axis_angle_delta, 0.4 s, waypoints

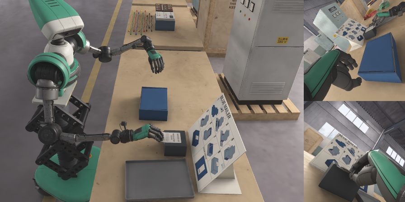R 598 -360 82, 87 1 -49, 49 0 87, 0, tips 15 41 124, 21 53 125, 5 54 125, -12 52 122, -28 51 110. L 572 166 172, 16 -30 -94, -44 83 -34, 30, tips 15 -24 124, 21 -69 126, 4 -69 125, -13 -70 122, -27 -72 110. Base. Camera 527 -1405 1012, 2 83 -56, 100 0 4

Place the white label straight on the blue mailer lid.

right position: 0.3 0.0 3.3; rotation: 0.75 0.66 0.09 0.2; thumb: 0.1 1.0 -0.4; index: 0.0 -0.5 -0.2; middle: 0.0 -0.3 -0.1; ring: 0.0 -0.2 -0.1; little: 0.0 0.0 0.0
left position: 0.0 0.0 0.0; gripper: 3.0; thumb: 0.0 0.0 0.0; index: 0.0 0.1 0.0; middle: 0.0 0.0 0.0; ring: 0.0 0.0 0.0; little: 0.0 0.0 0.0
base: 0.0 0.0 0.0
